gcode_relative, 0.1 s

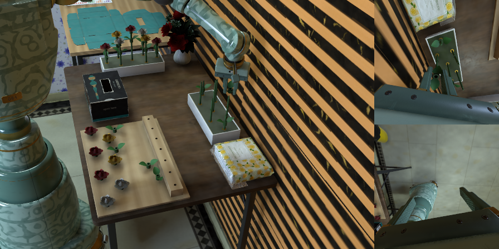R 368 -298 283, 0 0 -100, 0 -100 0, 110. L 381 670 188, -14 12 -98, -72 -70 1, 22. Base. Camera 1339 -183 1040, -64 45 -62, 55 83 4

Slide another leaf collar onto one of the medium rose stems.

T2 G91 G1 X-0.6 Y0.3 Z-7.1 A0.0 B0.0 C0.0 S0.3
